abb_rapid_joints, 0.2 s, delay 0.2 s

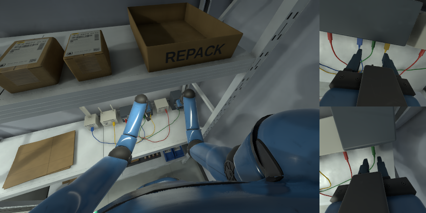R joints 15 18 91 5 -92 -14, 592 -337 92, 30 0 -95, 0 -100 0, 27. L joints -29 33 68 -4 -93 28, 596 -50 91, 16 0 -99, -1 -100 0, 62. Torso joints 789. Base. Camera 104 -22 828, 58 -18 -79, -29 -96 0
T_ROB_R: MoveAbsJ [15.4,17.9,90.7,4.7,-91.6,-14.2], vmax, fine, tool0;
T_ROB_R: g_MoveTo 27.1;
T_ROB_L: MoveAbsJ [-28.9,32.9,68.0,-4.3,-92.7,28.0], vmax, fine, tool0;
T_ROB_L: g_MoveTo 62.0;
Set_torso [789.0];
Set_base [0.0,0.0,0.0];

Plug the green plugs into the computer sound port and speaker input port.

T_ROB_R: MoveAbsJ [14.2,7.0,112.4,3.6,-104.5,-12.5], vmax, fine, tool0;
T_ROB_R: g_MoveTo 89.9;
T_ROB_L: MoveAbsJ [-35.5,18.8,96.3,-8.2,-103.1,32.8], vmax, fine, tool0;
T_ROB_L: g_MoveTo 90.3;
Set_base [0.0,0.1,0.0];
